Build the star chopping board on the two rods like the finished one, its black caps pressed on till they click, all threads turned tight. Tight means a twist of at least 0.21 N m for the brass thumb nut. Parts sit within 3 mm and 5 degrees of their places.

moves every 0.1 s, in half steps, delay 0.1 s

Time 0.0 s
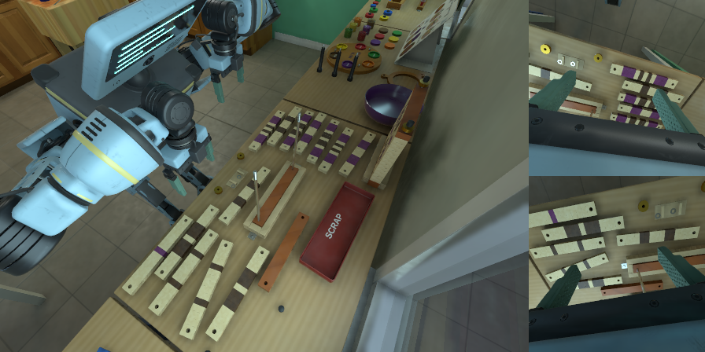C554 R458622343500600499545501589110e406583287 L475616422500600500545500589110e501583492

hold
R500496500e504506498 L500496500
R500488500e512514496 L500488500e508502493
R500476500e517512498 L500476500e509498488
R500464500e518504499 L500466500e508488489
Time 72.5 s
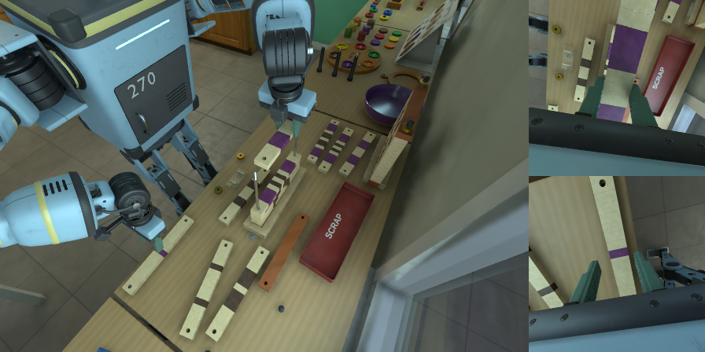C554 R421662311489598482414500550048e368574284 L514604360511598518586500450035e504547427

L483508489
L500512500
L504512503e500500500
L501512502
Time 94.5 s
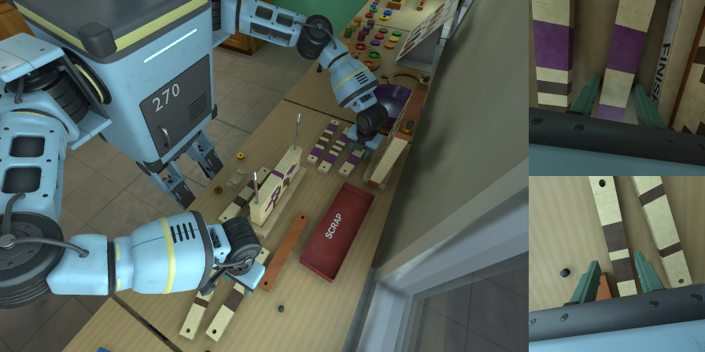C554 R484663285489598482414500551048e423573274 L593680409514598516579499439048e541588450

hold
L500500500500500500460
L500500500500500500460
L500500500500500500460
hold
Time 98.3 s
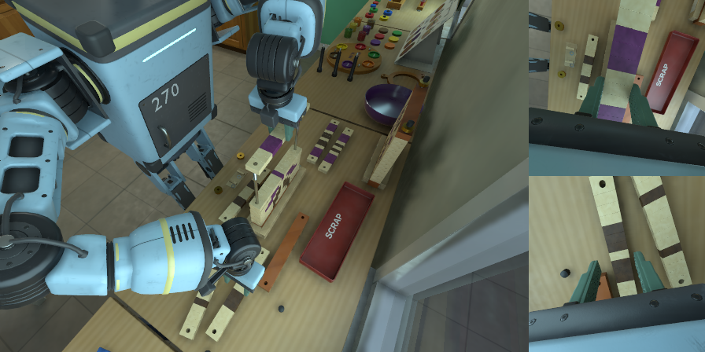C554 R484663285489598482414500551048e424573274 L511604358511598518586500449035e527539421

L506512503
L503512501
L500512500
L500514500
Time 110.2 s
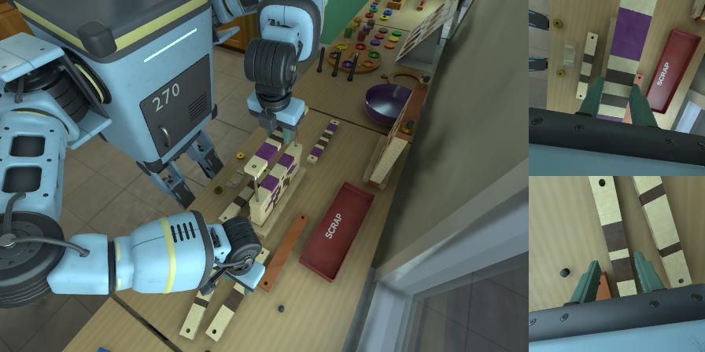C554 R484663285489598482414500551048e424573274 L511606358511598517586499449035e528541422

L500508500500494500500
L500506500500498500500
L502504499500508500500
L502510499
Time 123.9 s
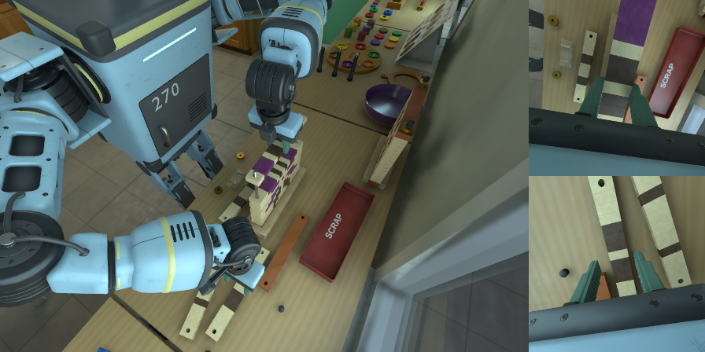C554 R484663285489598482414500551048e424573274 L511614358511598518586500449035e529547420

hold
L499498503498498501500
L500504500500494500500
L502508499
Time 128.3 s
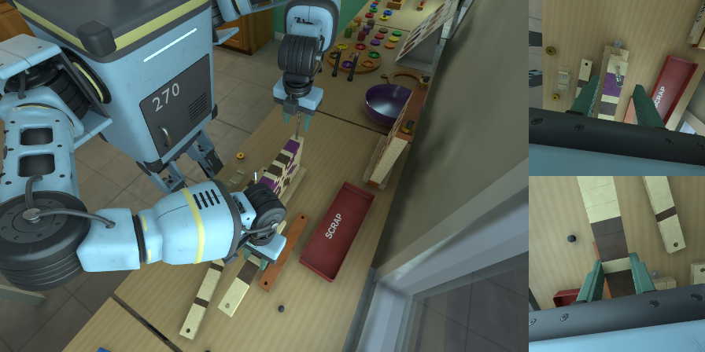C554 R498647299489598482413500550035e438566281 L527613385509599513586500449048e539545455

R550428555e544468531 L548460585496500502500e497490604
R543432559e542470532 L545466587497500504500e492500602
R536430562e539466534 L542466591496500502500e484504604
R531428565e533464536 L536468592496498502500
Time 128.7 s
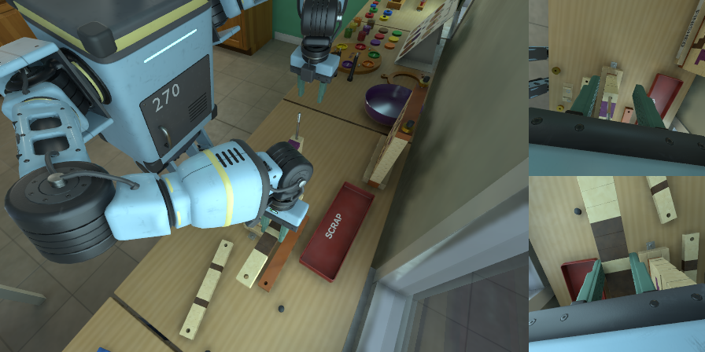C554 R508631311489598481414500550035e447559288 L538604404507599510586500449048e538544478

R522432570502500499500e531466536 L529476596496498505500
R514430572 L524478599493500504500
R504432575 L517486602493500504500
R498436576 L511488603495500503500
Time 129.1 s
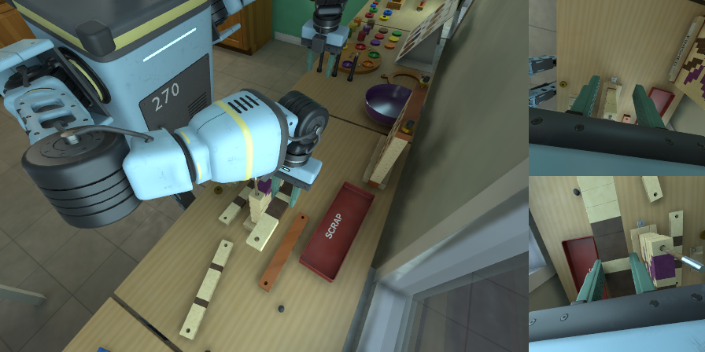C554 R512616327490598482414500550035e453551296 L544599425504600505586499449048e530550502

R492438577 L505494602495500503500
R489446572 L501498595493500504500
R490460553 L500498571496500505500
R493474533e507480517 L499500544499500503500
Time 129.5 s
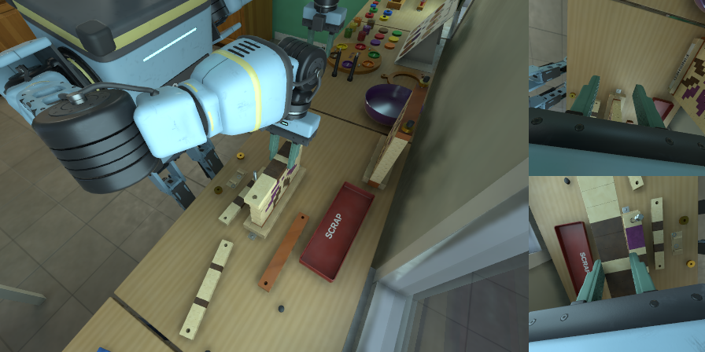C554 R511603343490598482414501550035e457545303 L545598447501600500586499449048e519559519

R496488514e503486510 L499500519
L500500504500500500500
hold
hold
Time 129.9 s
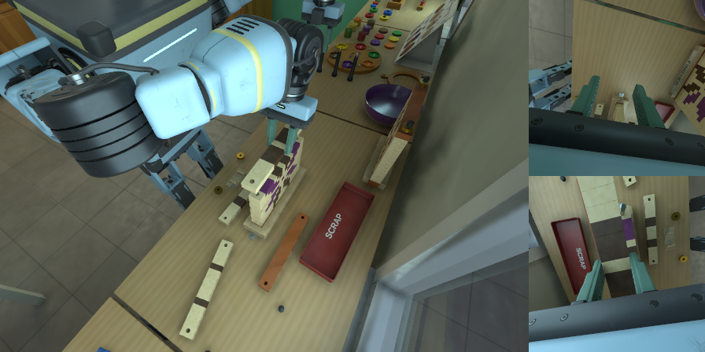C554 R510601346490598482414501550035e457543304 L545598451500600500586500449048e517561521

R502506538
R503512569
R505510568
R502506546
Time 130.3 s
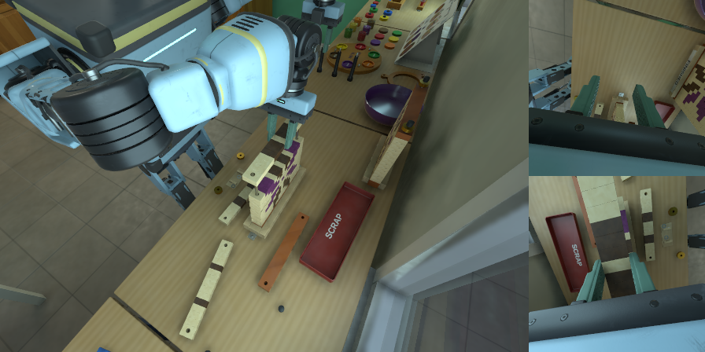C554 R510603355490598482414500550035e462544310 L545598451500600500586500449048e517560521

R500508521
R500510500
R500512496
R499512498
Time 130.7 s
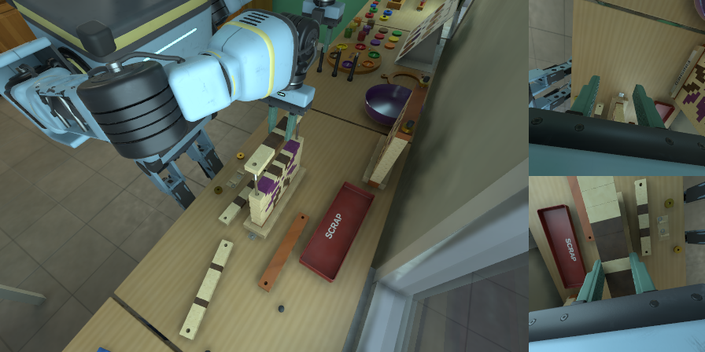C554 R510605359490598482414501550035e463545311 L545598451500600500586500449048e517560521

R500514500
R500514500e501502502
R500510500e501498502
hold
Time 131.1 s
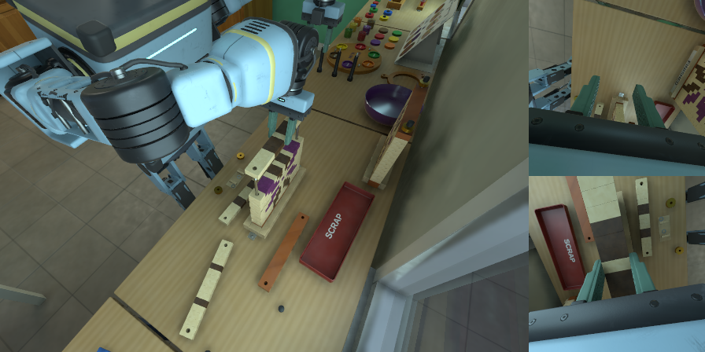C554 R510608359490598482414501550035e464546311 L545598451500600500586500449048e517560521

hold
hold
R500508500
R500520500
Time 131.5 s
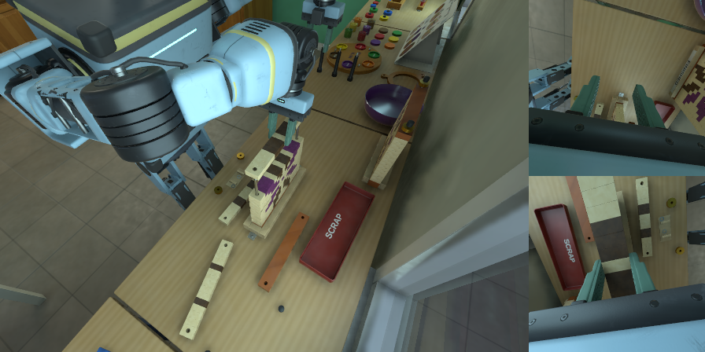C554 R510608359490598482414501550035e464546311 L545598451500600500586500449048e517561521

R500526500501496502500
R500524500500494500500
R500516500
R500510500
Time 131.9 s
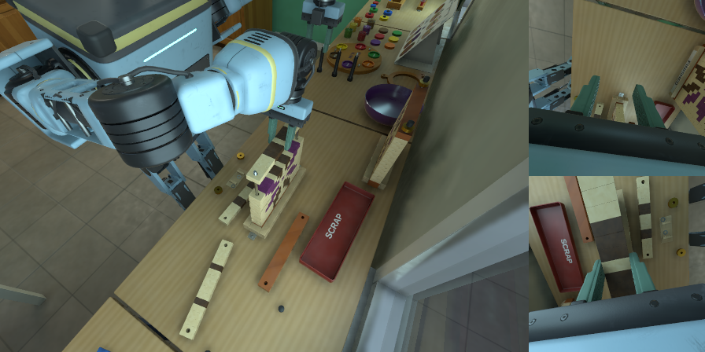C554 R510613359490598482413500549035e464549311 L545598451500600500586500449048e517561521

R500506500500504500500
R500504500500510500500
hold
R500502500
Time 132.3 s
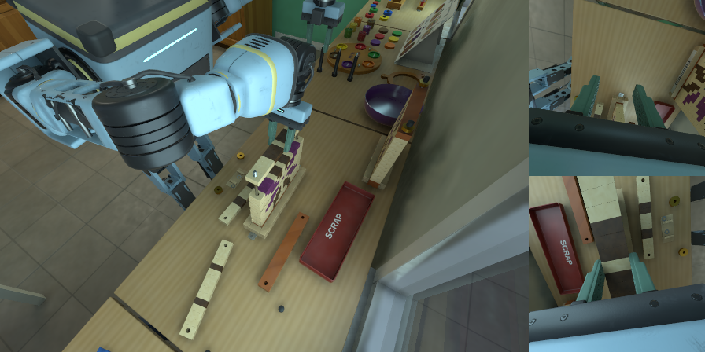C554 R510614359490598482414500551035e465550311 L545598451500600500586500449048e517561521

R500506500500500500500
R500510500500498500500
R500506500
hold
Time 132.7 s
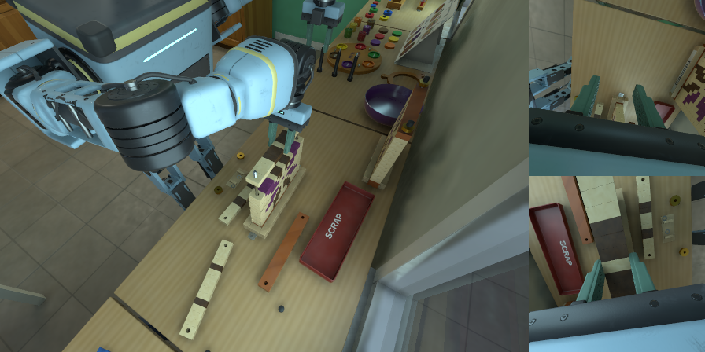C554 R510616359490598482414500551035e465551311 L545598451500600500586500449048e517561521

hold
R500520500
R500542500
R500558500e508526502
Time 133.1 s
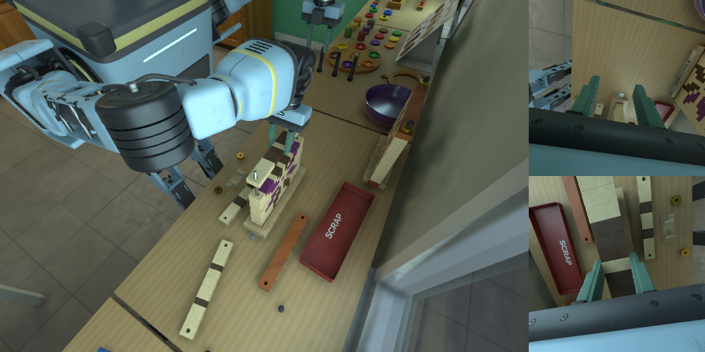C554 R510619359490598482414500551035e465553311 L545598451500600500586500449048e517561521

R500562500e506526503
R498550501
R500528500
R500512500
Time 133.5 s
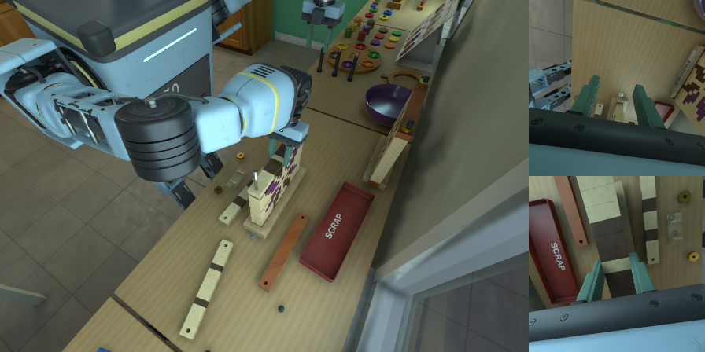C554 R510630359490598482414500550035e467558311 L545598451500600500586500449048e517560521

hold
hold
R500502500500500500513
hold
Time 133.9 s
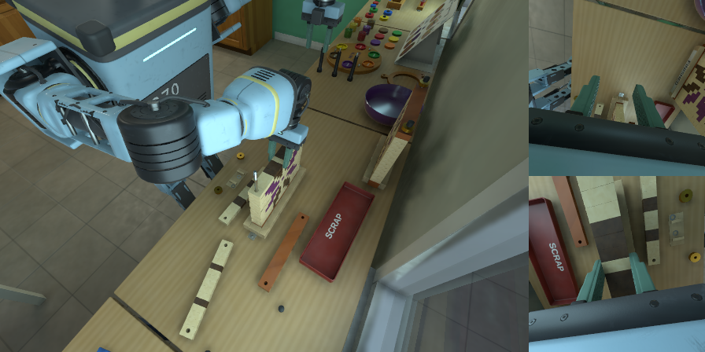C554 R510631359490598482414500550045e467558311 L545598451500600500586500449048e517560521

hold
hold
R500486500 L493506492
R499462498 L482518476
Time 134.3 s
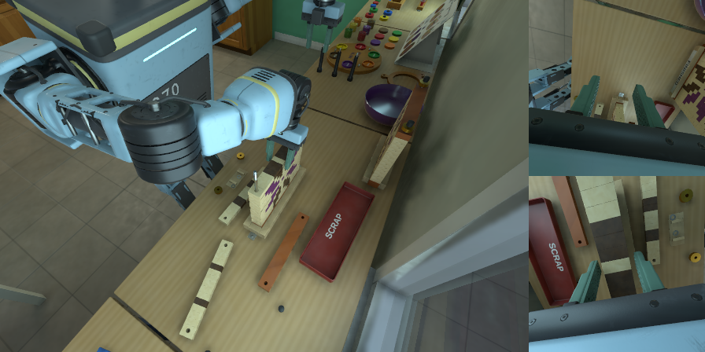C554 R510630359490598482414500550048e467558311 L544598450500600500586500449048e517560521

R479450491 L471532454502500499500
R441458480500496500500 L458546436502502499500
R413474470e452470442 L451554426502502499500e540478451
R401488465501496502500e446476438 L448554426502502499500
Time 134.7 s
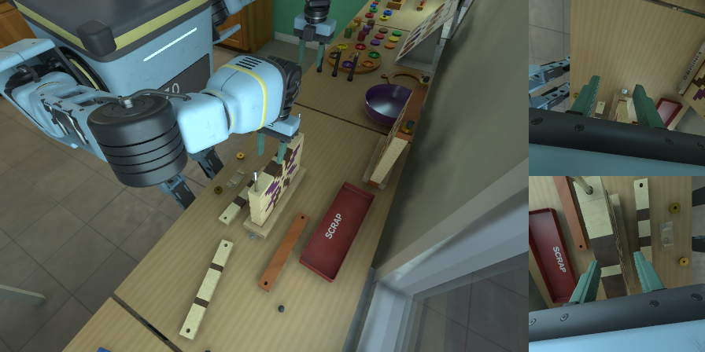C554 R499621355491598482413501549048e460552303 L536608438501600501586500448048e524557513

R398498462501494502500e442486438 L450552425502500499500
R397504460499494503500e440494439 L450554425502500499500
R402512453498494501500e436500441 L453554426502502499500
R409522442498494501500e428510439 L451554426502502499500
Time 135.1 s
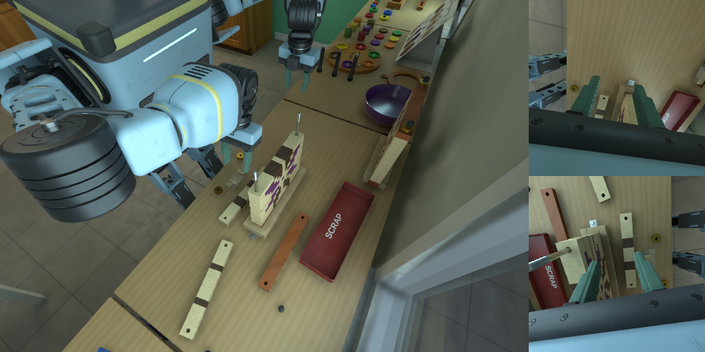C554 R477622346491598481411501545048e446550290 L525620421502600503585500447048e534554495

R426534431501494502500e420518441 L450552425
R444546421501494502500 L450554425502502499500
R461556416498494501500 L451554426502502499500
R478562414498494501500 L450554425502502499500
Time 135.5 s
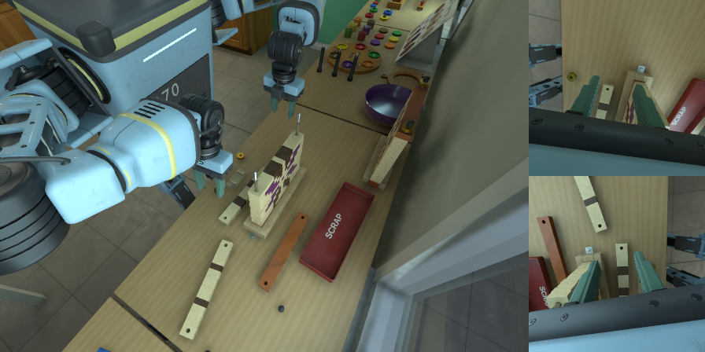C554 R464631329492598481409500540048e428556277 L513632405503600505584500446048e542556470

R489564413500494500500 L450554425
R493564411500494500500e437530477 L450554425501500497500
R494566410498494501500 L450554425
R495564412497494499500 L453554426502502499500
